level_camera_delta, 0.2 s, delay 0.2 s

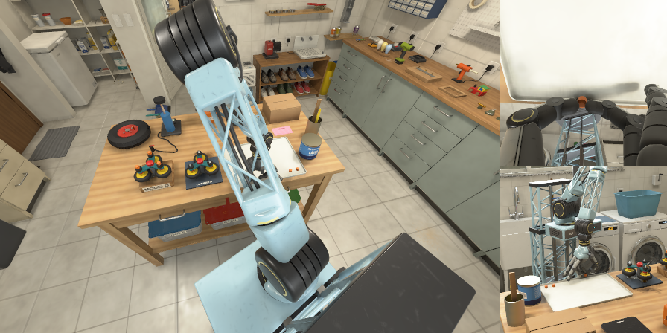R 40 799 598, 0 100 0, 97 0 25, 9, tips 0 -20 158, 30 110 168, 0 13 160, -30 113 167. Camera 1713, 0 76 65, 100 0 0

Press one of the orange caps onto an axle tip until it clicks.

R482422504500500500491t500502499i500494503m500497498r500500500
